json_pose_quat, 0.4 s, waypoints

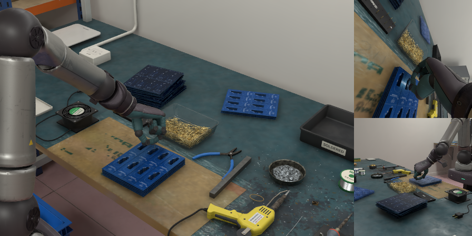R 530 57 35, -6 -43 -90, 99 -11 -1, 0, tips 17 40 107, 19 51 108, 7 45 63, -10 42 56, -22 42 51. Base. Camera -263 -746 821, 63 57 -53, 67 -74 -1
{"arm": {"position": [0.530, 0.057, 0.035], "rotation": [0.145, 0.724, 0.652, -0.172], "gripper": 0.000, "thumb": [0.017, 0.040, 0.107], "index": [0.019, 0.051, 0.108], "middle": [0.007, 0.045, 0.063], "ring": [-0.010, 0.042, 0.056], "little": [-0.022, 0.042, 0.051]}, "base": [0.000, 0.000, 0.000]}

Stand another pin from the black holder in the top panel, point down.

{"arm": {"position": [0.529, 0.056, 0.032], "thumb": [0.021, 0.062, 0.090], "index": [0.024, 0.031, 0.091], "middle": [0.007, 0.044, 0.063], "ring": [-0.011, 0.042, 0.057], "little": [-0.021, 0.041, 0.052]}}
